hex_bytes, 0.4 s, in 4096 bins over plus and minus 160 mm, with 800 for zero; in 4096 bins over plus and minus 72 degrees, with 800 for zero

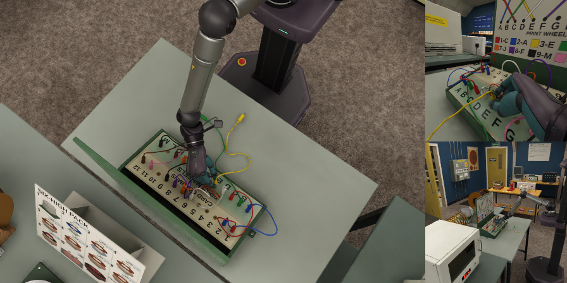R -3 1288 295, 47 75 -46, -25 -39 -89, 1, tips 18 36 124, 16 58 125, 7 46 62, -10 43 56, -22 42 51. Base. Camera 2192, -1 95 32, 100 1 0

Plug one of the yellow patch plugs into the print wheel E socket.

7CB7E68377DA8037D6FFF800800800800800800800800800800800800800800800800800800
